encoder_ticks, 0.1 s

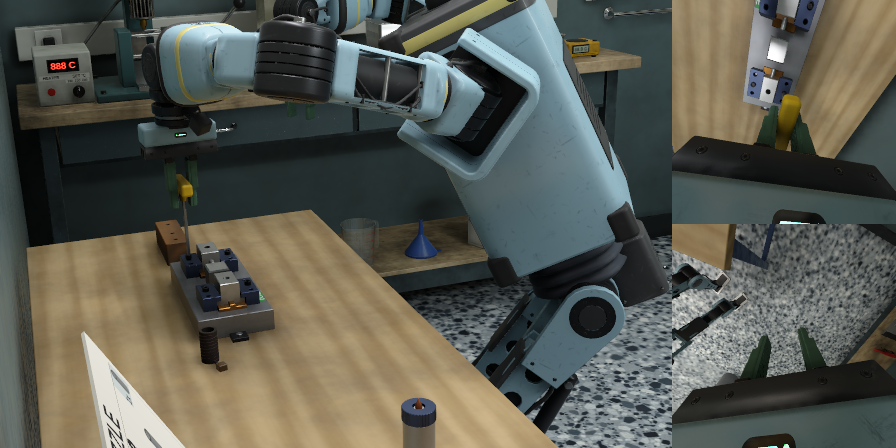R joints 136 55 -101 117 -77 90 -5, 441 -257 165, 0 -1 -100, 91 -42 0, 39. L joints 149 57 -122 106 -74 82 167, 481 328 154, 0 0 -100, 83 56 0, 18. Torso joints 415. Base. Camera -73 1671 587, 21 -92 -32, -98 -21 -4
3599,2675,894,3376,1169,3073,1995,39,3745,2695,660,3260,1205,2983,3951,18,415,0,0,2048

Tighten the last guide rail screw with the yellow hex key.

3601,2675,895,3376,1170,3074,1995,39,3718,2704,691,3262,1190,2995,3825,13,414,0,0,2048
